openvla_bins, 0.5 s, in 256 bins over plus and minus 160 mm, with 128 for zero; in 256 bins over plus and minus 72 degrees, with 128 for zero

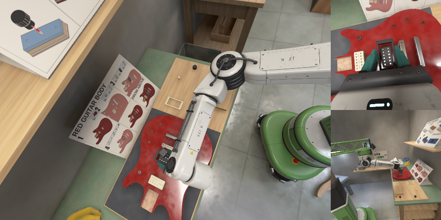R -5 206 696, -45 5 89, 41 -87 26, 49. Base. Camera 1678, -18 -35 -92

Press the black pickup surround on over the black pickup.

129 134 138 128 128 127 105 128 128 128
